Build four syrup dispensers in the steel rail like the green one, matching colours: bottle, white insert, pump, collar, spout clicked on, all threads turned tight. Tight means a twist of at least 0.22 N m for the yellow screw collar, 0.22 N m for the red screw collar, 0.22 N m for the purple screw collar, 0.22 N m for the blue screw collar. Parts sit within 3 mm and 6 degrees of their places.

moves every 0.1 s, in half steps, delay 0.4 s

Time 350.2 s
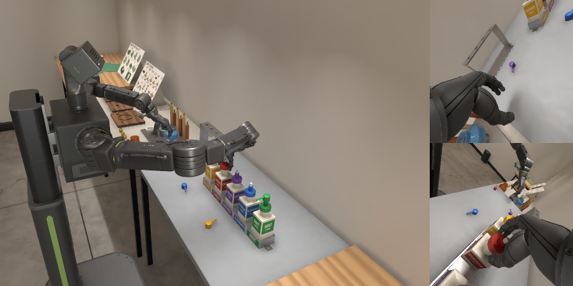C527 R517667530500600500435500576039t512513604i520565605m505565605r492534555l482533550e485619459 L441685629500600500400500505045t512489604i520432605m505432606r492466555l482467550e346630647

R500500498500544500500t501509499i500497499m500497499r499500499l500500499
R501500496498584500500t501514498i499495499m500494498r500500497l501500498e478486435
R501500496500616498500t501511498m500495498
R499500494500628498500t502511498i499493499m500494498l501500498e462466419
R499500496502630499500t502512497m500493498r500500498l500500498
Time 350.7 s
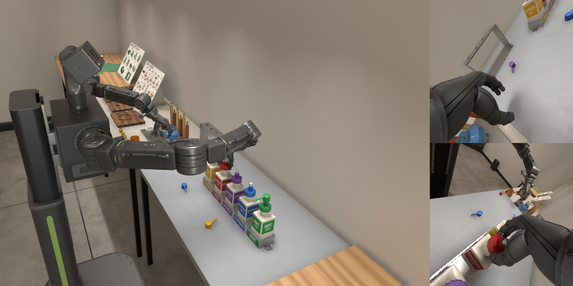C527 R517667530500600500435500576035t512515605i520562606m505562606r492534555l482533550e485619458 L441685629500600500400500505045t512489604i520432605m505432606r492466555l482467550e346630647

R501500496502628499500t502513497i499492498r500500498l500500498
R499500498502626499500r500500498l500500498e480464479
R499500498502624499500r500500498l500500498e493482494
R499500498502626499500r499500498
R499500498502630499500
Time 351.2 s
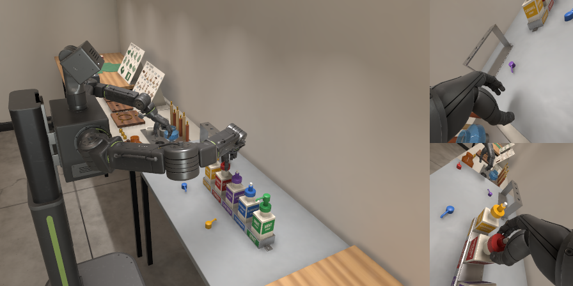C527 R517667529500600498514502599033t512517604i520562605m505562605r492534552l483533547e478612443 L441685629500600500400500505045t512489604i520432605m505432606r492466555l482467550e346630647

R499498498500632498500r500501498l500501499e523470569
R497500497500632498500e524456596
R497500497499632498500e514426621
R497500497499632498500e501408642
R497498495499602498500r499501499l500501499e492420621
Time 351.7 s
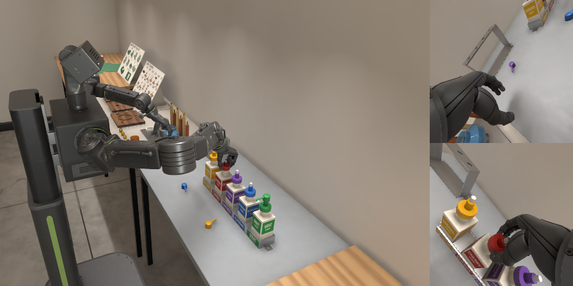C527 R517668529499600499588501548032t512517604i520562605m505562605r492534549l482533545e479607447 L441685629500600500400500505045t512489604i520432605m505432606r492466555l482467550e346630647

R497498495499560498500
hold
R499498496498506500500
hold
hold
